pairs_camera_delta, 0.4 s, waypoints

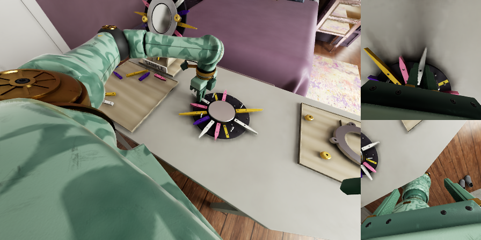R 281 129 154, 0 54 84, 67 62 -40, 110. L 90 -101 575, 0 55 84, 65 -63 41, 13. Base. Head 48 57. Camera 455, 0 -54 -84

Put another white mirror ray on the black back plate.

R: position x=+0 y=+0 z=+0 | L: position x=+0 y=+3 z=+5 grip=-13 | base forward=+0 left=+0 turn_left=+0.0
